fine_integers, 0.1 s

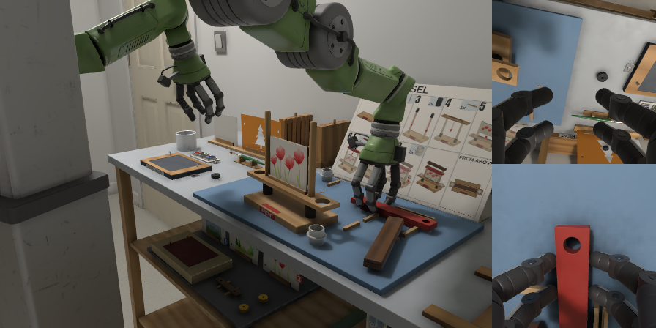R 516 -304 32, -13 5 -99, 92 -37 -14, 29, tips 18 -23 146, 18 22 147, -18 21 147, -18 -24 147. L 464 109 212, 33 -8 -94, 23 97 -1, 40, tips 19 28 147, 18 -28 147, -18 -28 146, -18 28 147. Base. Camera -356 -483 381, 83 48 -29, 50 -87 -2
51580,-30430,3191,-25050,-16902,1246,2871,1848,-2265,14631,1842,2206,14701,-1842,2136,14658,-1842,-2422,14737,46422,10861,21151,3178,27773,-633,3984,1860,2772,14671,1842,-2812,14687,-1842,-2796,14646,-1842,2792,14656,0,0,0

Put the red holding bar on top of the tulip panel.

51662,-30447,3116,-25050,-16918,1175,998,1848,-532,14033,1842,-116,13796,-1842,-41,13809,-1842,-237,13870,46460,10823,21138,3178,27775,-629,3971,1860,2781,14669,1842,-2826,14681,-1842,-2810,14640,-1842,2806,14651,10,-6,1
